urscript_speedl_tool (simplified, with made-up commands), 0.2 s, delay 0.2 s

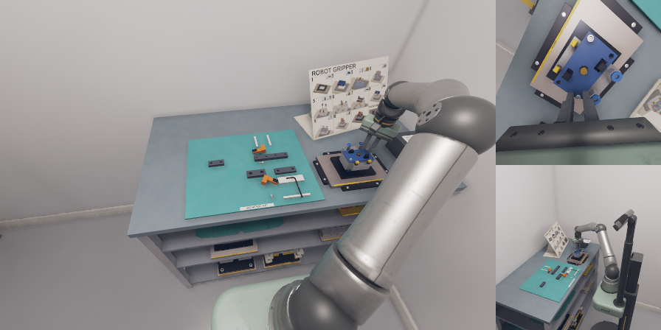R 459 561 582, 0 100 0, -76 0 65, 15. Base. Head -9 49. Camera 660, 0 75 66, 100 0 0

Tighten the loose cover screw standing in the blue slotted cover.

speedl(in_tool([0.000, 0.000, 0.000, 0.00, 0.00, -0.03]), a=5)
rq_move(255)
set_base([0.000, 0.000, 0.00])
set_head([0.00, 0.00])
